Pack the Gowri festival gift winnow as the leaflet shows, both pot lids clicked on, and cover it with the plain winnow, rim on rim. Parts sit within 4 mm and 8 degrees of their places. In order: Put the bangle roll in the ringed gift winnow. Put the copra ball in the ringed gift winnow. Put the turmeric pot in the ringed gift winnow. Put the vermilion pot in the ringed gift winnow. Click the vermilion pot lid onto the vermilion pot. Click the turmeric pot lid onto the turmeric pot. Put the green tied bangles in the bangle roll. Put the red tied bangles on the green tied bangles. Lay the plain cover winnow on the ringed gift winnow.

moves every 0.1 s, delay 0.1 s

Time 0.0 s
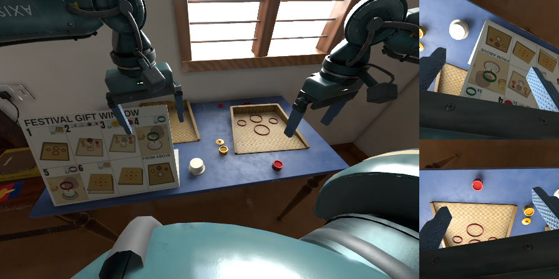C545 R563566324501600500407501463110e624522282 L468561321500600500407500463110e410506274

hold
B501501498
B502505493
B504511487
B507516480
B510521474
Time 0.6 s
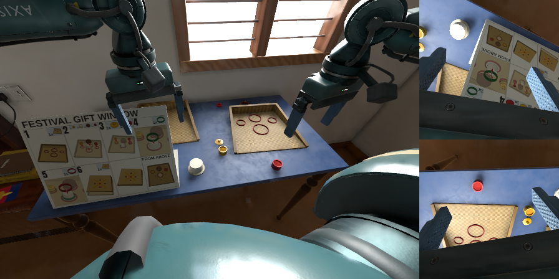C545 R563566324501600500407501463110e623522282 L468561321500600500407499463110e410506274

B512525468
B513528463
B515531459
B516534457
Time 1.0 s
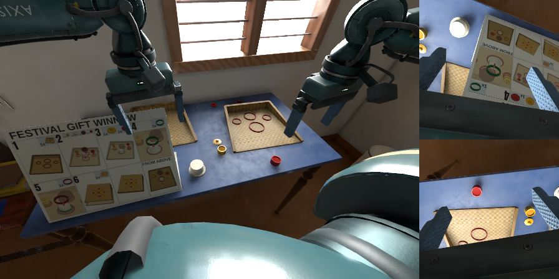C545 R563566324501600500407501463110e624522282 L468561321500600500407500463110e410506274

B517535454
B517536453
B518536452
B517536453
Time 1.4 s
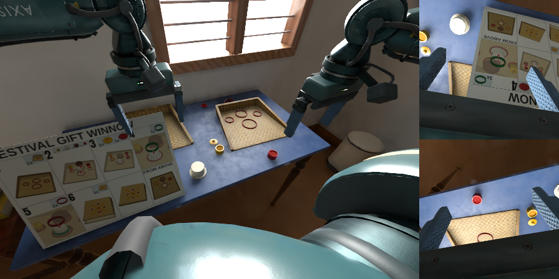C545 R563566324501600500407501463110e624522282 L468561321500600500407500463110e410506274

B517535455
B515533458
B514530461
B512526465
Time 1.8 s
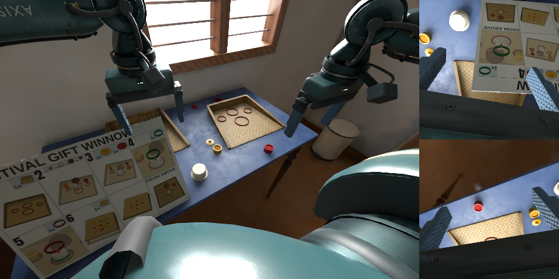C545 R563566324501600500407501463110e624522282 L468561321500600500407500463110e410506274

B511522471
B509518477
B506513483
B503508489
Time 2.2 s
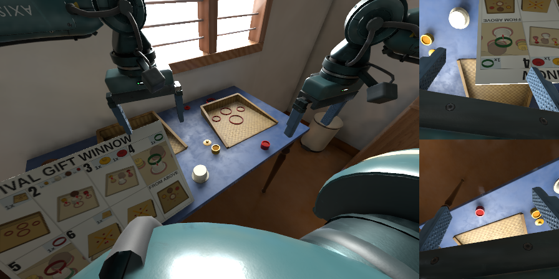C545 R563566324501600500407501463110e624522282 L468561321500600500407500463110e410506274

hold
hold
B501501499
B501503497
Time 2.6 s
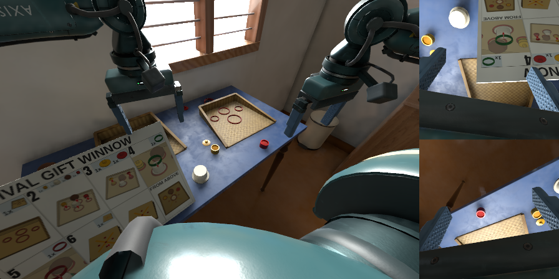C545 R563566324501600500407501463110e624522282 L468561321500600500407500463110e410506274

B501504496
B502504495
B503505494
B503506493
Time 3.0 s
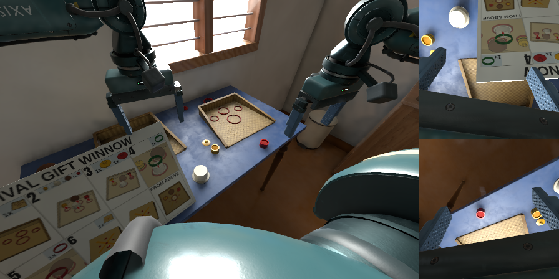C545 R563566324501600500407501463110e624522282 L468561321500600500407500463110e410506274

B502506492
B503507491
B503507490
B504508490
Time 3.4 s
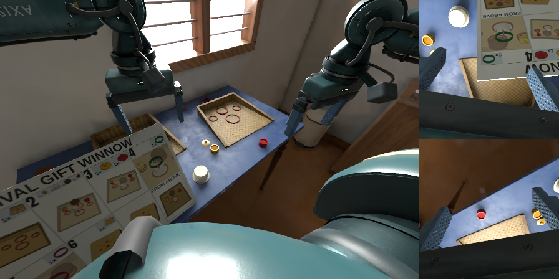C545 R563566324501600500407501463110e624522282 L468561321500600500407500463110e410506274

B504509489
B504509488
B504509488
B504509488
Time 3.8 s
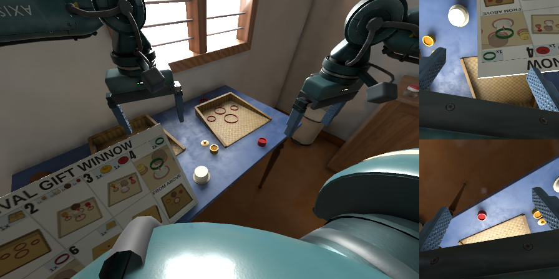C545 R563566324501600500407501463110e624522282 L468561321500600500407500463110e410506274

B504510488
B504510487
B505510487
B505510487
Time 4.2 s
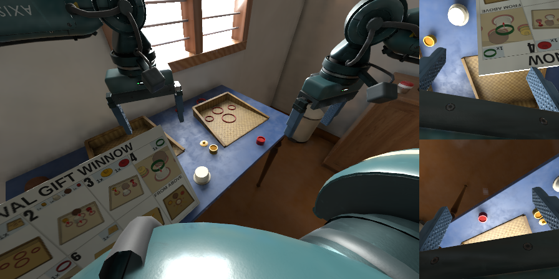C545 R563566324501600500407501463110e624522282 L468561321500600500407500463110e410506274

B504510487
B504510487
B504510488
B504509489
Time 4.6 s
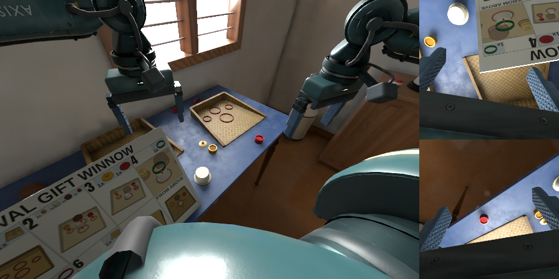C545 R563566324501600500407501463110e624522282 L468561321500600500407500463110e410506274

B504509489
B504508489
B504508490
B503507491
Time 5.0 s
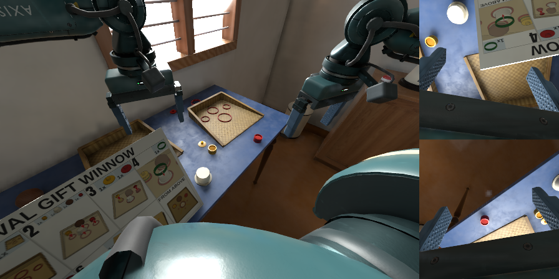C545 R563566324501600500407501463110e624522282 L468561321500600500407500463110e410506274

B503507491
B502506492
B502505493
B502504495
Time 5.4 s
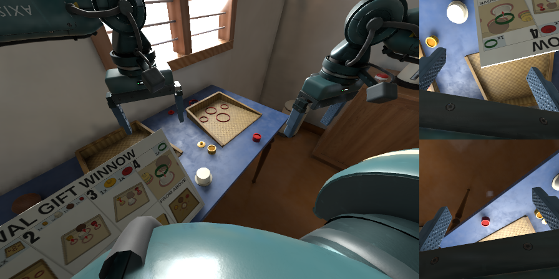C545 R563566324501600500407501463110e624522282 L468561321500600500407500463110e410506274

B502504496
B501503497
B501502497
hold
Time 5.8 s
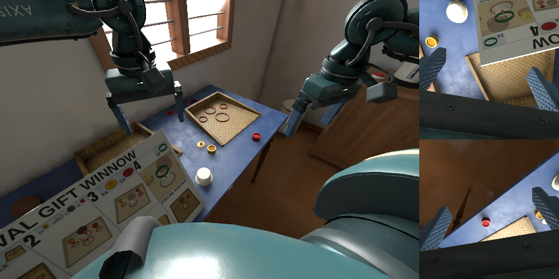C545 R563566324501600500407501463110e624522282 L468561321500600500407500463110e410506274

hold
hold
hold
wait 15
R504519500e502501494 L477499502
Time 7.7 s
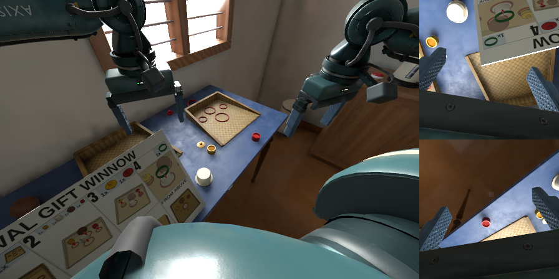C545 R563566324501600500407501463110e624522282 L468561321500600500407500463110e410506274

R508538500500500500497e503496488 L453498504
R508545499 L442497504
R509545499 L443498504500499500500
R510546499 L443499504501496501500
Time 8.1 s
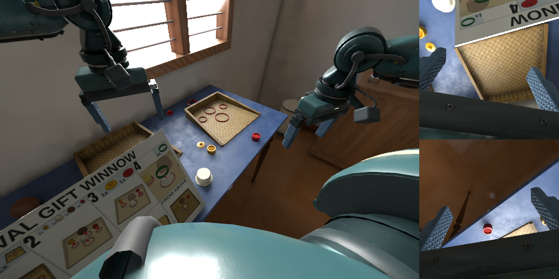C545 R565579324501600500407501463107e625520278 L453561322500600500407500463110e401508268

R509546500500501500496 L443500504502494501497
R506545500499502499500 L443502501503493501500e476505475
R501544500498503499500 L443506499503493501497e478505475
R488539502495506498500 L444509497502493502500
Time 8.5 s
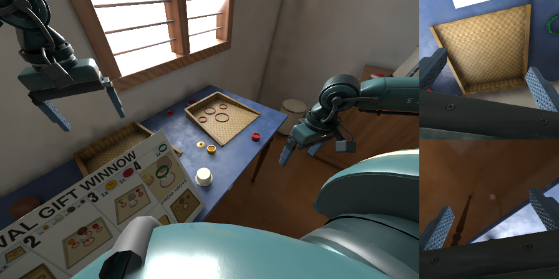C545 R569598323501600499407500463103e624521279 L428561323499600502410500456107e389511258

R475532504493508498497 L445512495502493502500
R465521507492509498500 L447517493502493502500
R459509507492509497500 L448520490502493501500
R455502507492509498500 L450523487502493501500
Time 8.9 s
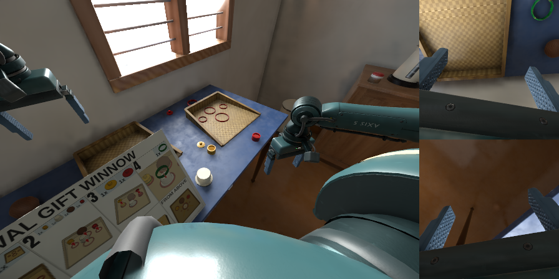C545 R560612325503599490404500473100e621547291 L405566321497600505415500447105e380516248

R454500507492508498497e457546535 L451526485502492502497
R454500507491508499500e459524535 L454529483502493502500
R453499508492509499500e461508535 L457531481502493502500
R453499508492509500500e462500533 L458532480502493502500
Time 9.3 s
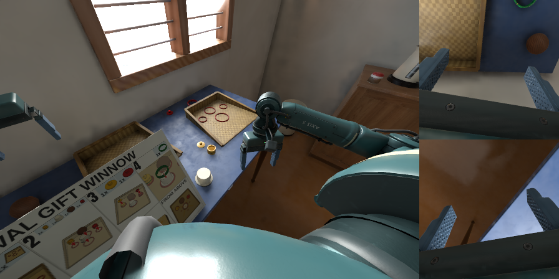C545 R540613328504597477401500486097e604568306 L384577314494600507421500438102e374523236

R453499508492508500496e463495530 L459533480502493502500
R454499507491508500500e463492527 L459533480502493501500
R454499508492509501500e462497522 L460535480502493502500
R453499508492509501500e462499518 L464539482502493502500
